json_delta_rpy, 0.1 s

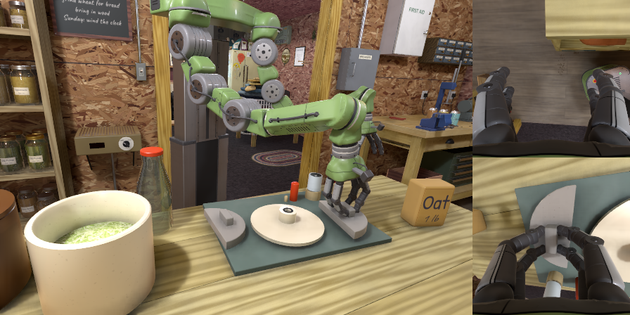R 662 -108 68, 11 19 -98, -48 -85 -22, 14, tips 18 -15 146, 18 15 146, -18 15 146, -18 -16 146. L 503 445 68, 21 1 -98, -37 -93 -8, 126, tips 18 74 147, 18 -74 147, -18 -74 147, -18 74 147. Base. Camera 900 -769 396, -67 67 -31, 70 71 4

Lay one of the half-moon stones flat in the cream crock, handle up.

{"right": {"position": {"x": -5.7, "y": -15.8, "z": 15.0}, "rotation": {"roll": -0.2, "pitch": -0.3, "yaw": -1.2}, "grip": 0.00}, "left": {"position": {"x": 0.3, "y": 0.1, "z": -0.2}}}
